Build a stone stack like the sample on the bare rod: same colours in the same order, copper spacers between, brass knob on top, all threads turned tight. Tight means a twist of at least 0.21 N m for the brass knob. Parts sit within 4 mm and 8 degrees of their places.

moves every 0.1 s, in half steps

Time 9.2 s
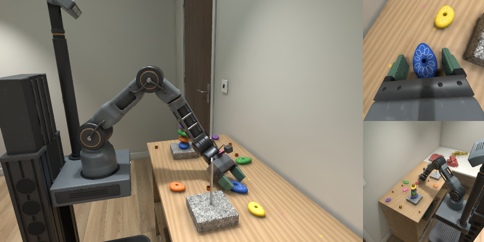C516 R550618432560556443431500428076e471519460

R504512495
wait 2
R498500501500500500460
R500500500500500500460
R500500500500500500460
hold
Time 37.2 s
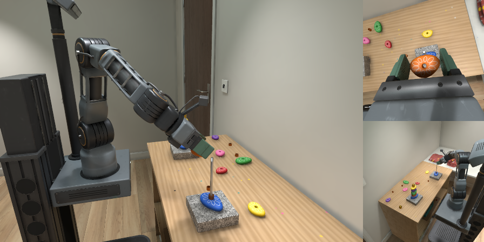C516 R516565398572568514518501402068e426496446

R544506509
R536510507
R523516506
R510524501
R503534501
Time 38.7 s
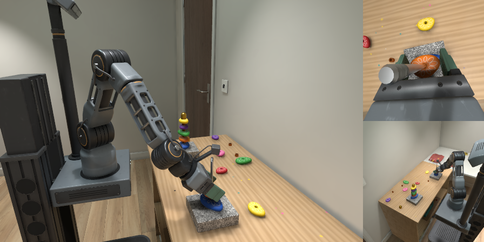C516 R525600400572567514518501402068e444506432

hold
hold
R500504500500500500515
hold
hold
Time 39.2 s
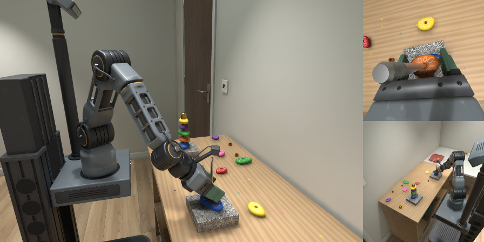C516 R525600400573567514518501402068e444506432

hold
hold
hold
R497498499
R487490502
R470480505
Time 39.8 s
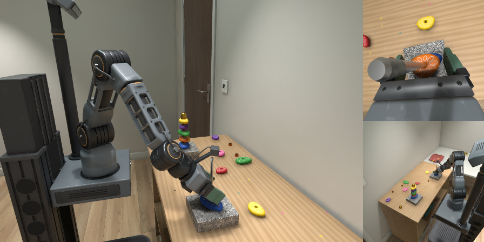C516 R524600400573567514518501402083e444505432

R452472522499504498500
R444472542499510496460
R453484567501510494460
R471502584502506496460
R496522589502500499500
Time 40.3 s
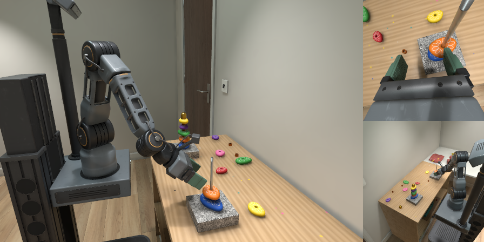C516 R513596413576565510512501401082e433498443

R517536587501496502500
R534546576499494503463
R539546566498492504500
R535538549499492503500
R528528535499494503500
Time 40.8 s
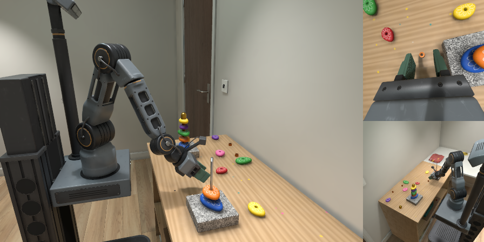C516 R520606431573567513517500402039e442501445

R515514516
R506504506
hold
hold
hold
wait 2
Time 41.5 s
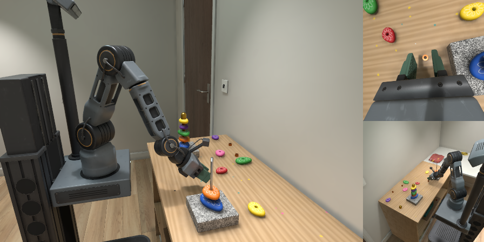C516 R522608433573567514519500402036e445502445

R506514501
R513530501501500502500
R518542502
R519542504
R515536505
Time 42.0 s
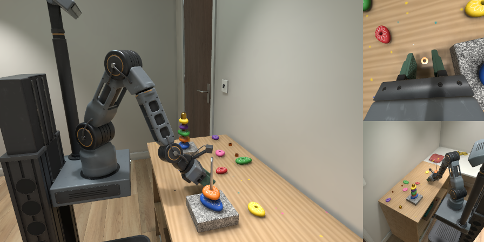C516 R525615434572568514519501402036e452506443

R511526502
R506512501
R503504501
hold
R500500500500500500464
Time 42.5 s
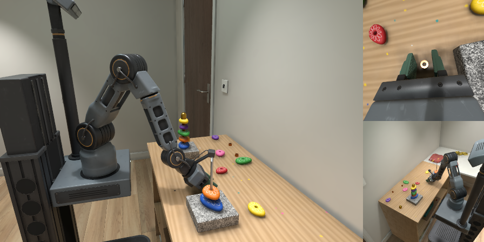C516 R527619434572568514519500402036e456509442

hold
hold
hold
hold
hold
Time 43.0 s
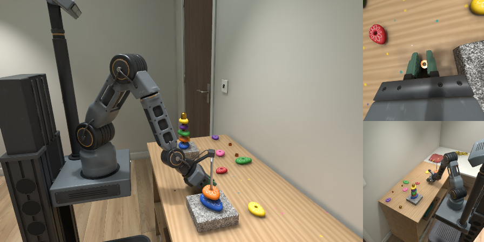C516 R527619434572568514519500402017e456509442

hold
hold
R496480498
R490456492501502497500
R480428480505506497500
R470414469508508497500
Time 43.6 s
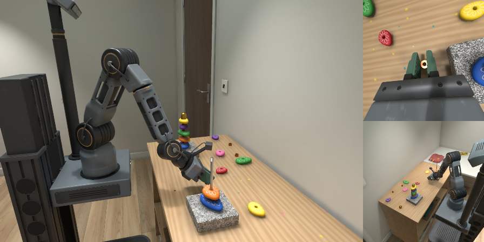C516 R525611433574566514517502401017e449504443

R462408458510512501500
R462410450509514503500
R467412443507518503500
R474412436502520503500
R485412431498520504500
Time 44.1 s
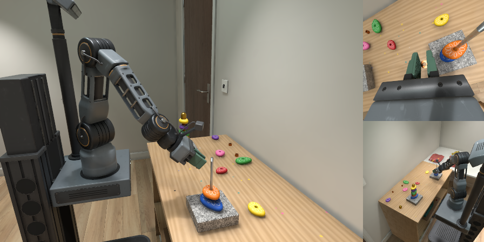C516 R515585417574567506501508400017e427496450

R498414427496520505500
R508418425493522504500
R516422427491522504500
R521438441490516499500
R520456458493510497500
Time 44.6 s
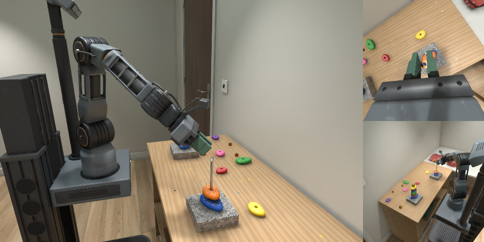C516 R519566400572569490485501401017e422494452

R512478478
R504494492499502498500
hold
hold
hold
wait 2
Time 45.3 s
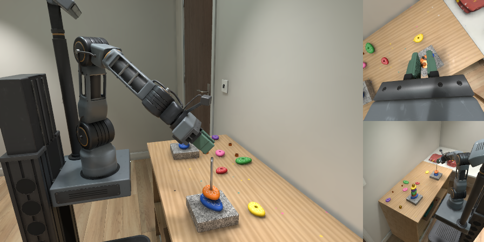C516 R520564398573568488484500401017e423495452

R516502502
R528504503
R526514502
R514522500
R504526499
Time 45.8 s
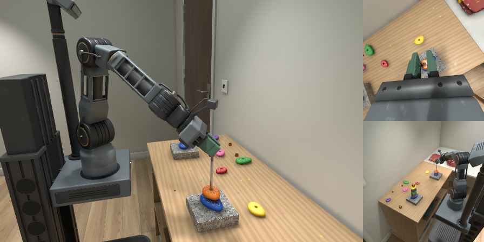C516 R524568398573568488484500401017e426495450

R503526501
R500524500
R500520500
hold
hold
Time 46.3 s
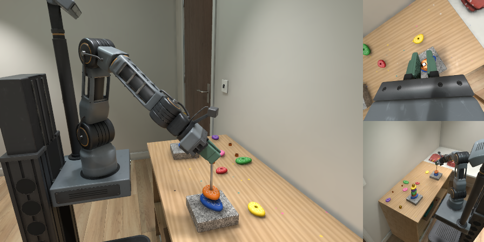C516 R524573398573568488484500401017e429496448

hold
R500516500
R500532500
R500554500
R500564500
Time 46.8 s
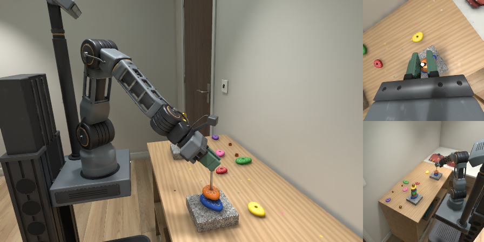C516 R524578398573568488484500401017e431497446

R500570500
R500566500
R500552500
R500536500
R500524500
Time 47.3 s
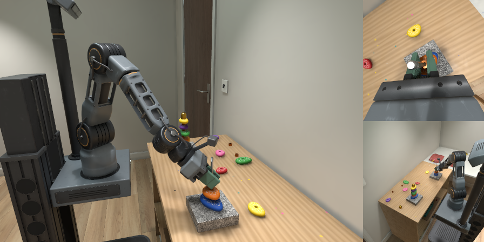C516 R524594399573568488484500401017e439500441

R500518500
R500510500
hold
hold
R500504500500500500515
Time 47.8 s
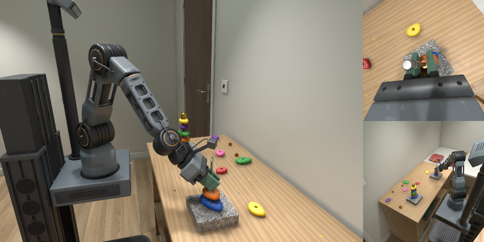C516 R524595399573567488484500401016e440501440

hold
hold
hold
R497498502
R481490508
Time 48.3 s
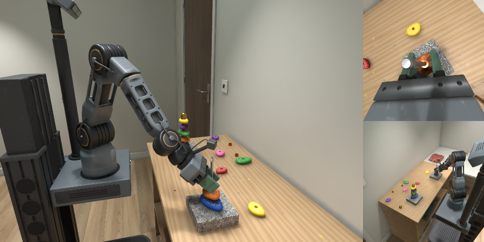C516 R524596399573567488484500401031e440501440

R462482518
R452476546500496500500
R454476576501492502540
R475484600502486503500
R500492613503480505500
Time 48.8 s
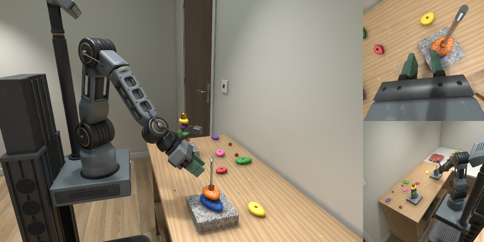C516 R514590416573568494490501400036e428496449

R523502614504476507500
R536504613503474508500
R547506608503474508500
R553508606502474506500
R560510602501476504500
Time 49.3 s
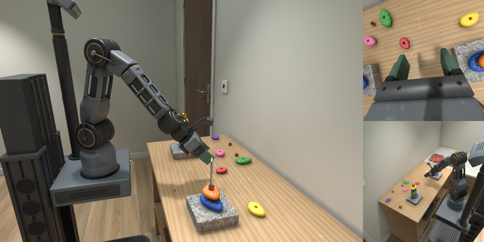C516 R524592441569572509510502401071e431496454

R566508600499478503500
R573510596499482503500
R577510591500484500500
R579510587499486498500
R581512583499488498500
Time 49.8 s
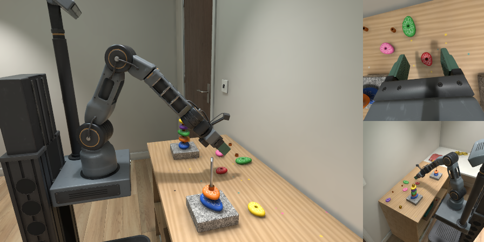C516 R542594465565574519526502403071e446501458

R583518579501490497500
R587526574499492496500
R586536568
R581544561501498497500
R564546542
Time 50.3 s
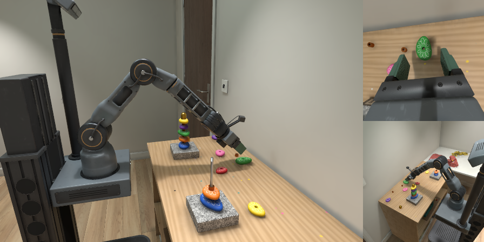C516 R565604484565572522532500405071e464513465

R542540523500498500500
R521524510
R508510504
hold
hold
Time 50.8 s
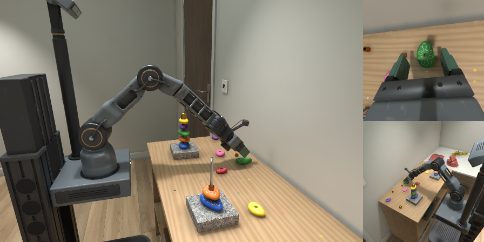C516 R568608486565572522532500405071e470519467

hold
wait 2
R508516502
R515532505
R519542507
R518540505
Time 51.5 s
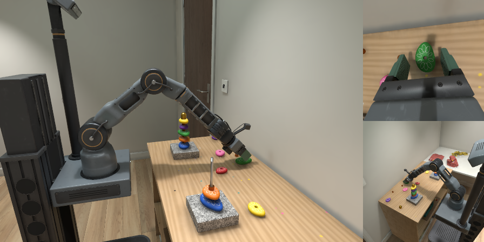C516 R570613487565573522532500405071e473523468

R515534505
R512526504
R507514503
hold
hold
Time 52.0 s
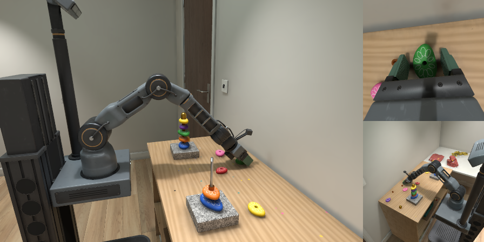C516 R573620488565572522532500405071e477528468

R500498500500500500460
R500498500500500500460
R500498500500500500460
hold
R500500500500500500460
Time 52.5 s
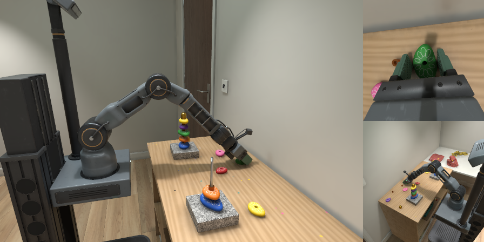C516 R573619488565572522532500405054e477527468

R500500500500500500460
R500500500500500500490
R500500500500500500490
R500500500500500500490
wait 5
R496486493
R489468483
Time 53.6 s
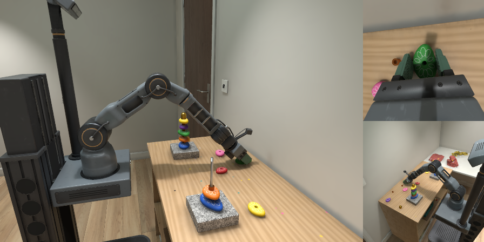C516 R573618487565573522532500405052e476527468

R475448462500504500500
R458440444501506502500
R448438432502508503500
R444442427502508503500
R442448423502508503500
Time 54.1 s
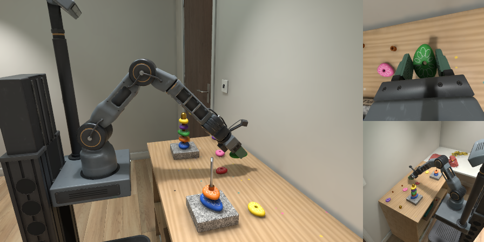C516 R561603472565573520527502404052e464513461

R441450422502510503500
R441452422502510503500
R441454422501512502500
R442454419501512502500
R442456419501512502500
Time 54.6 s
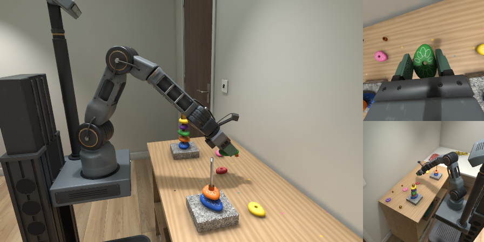C516 R546590452566574515517504402052e448502455

R440456417499514503500
R440456417498516501500
R440456417499518498500
R440458417499518498500
R439458415498518501500
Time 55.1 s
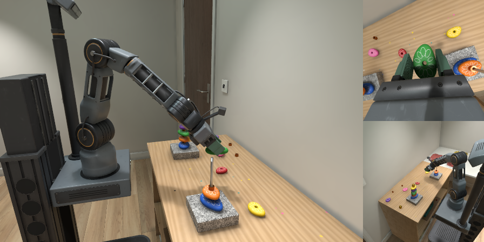C516 R531579430567574504503503400052e432496453

R440458417497518499500
R442458416497520499500
R439458415496522498500
R440460417496520498500
R444462422496514498500
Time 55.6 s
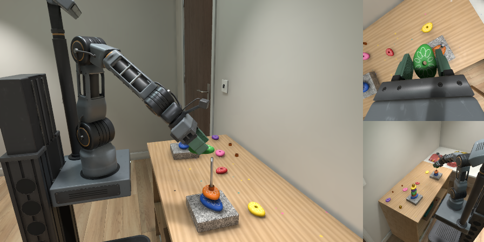C516 R515569409568573491486501401052e419494456

R454468434497508499500
R466476453
R483488475
hold
hold
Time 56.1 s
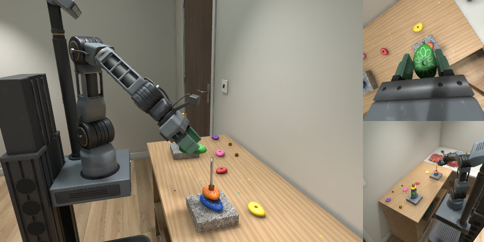C516 R510565401568573489484500401052e416494457

hold
hold
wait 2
R519498497
R541500492
R558502490
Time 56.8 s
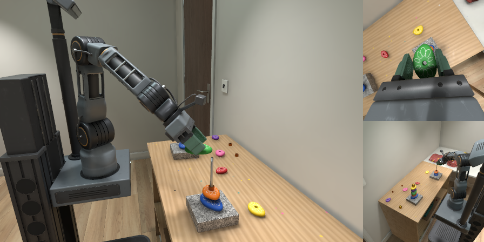C516 R515565400567573489484500401052e419494454

R558504490499500498500
R546508494
R530516495
R513520498
R504526499
